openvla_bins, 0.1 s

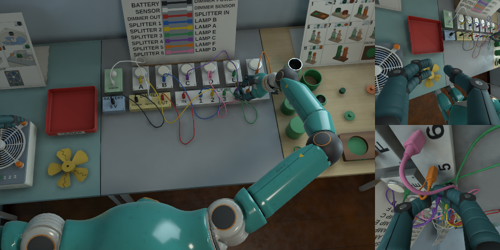R 200 -133 1361, -52 7 85, -17 97 -18, 0, tips 0 -8 144, 12 0 143, -12 13 148. L -519 -13 1073, 44 -3 90, 89 -8 -44, 21, tips 0 20 146, 12 -18 147, -12 -19 147. Base. Camera 1270, 0 -37 -93

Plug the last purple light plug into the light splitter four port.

128 129 129 128 128 128 0 128 130 126 128 126 127 128 126 126 128 128 128 128 128 128 43 128 128 128 128 128 128 128 128 128 128 128 128
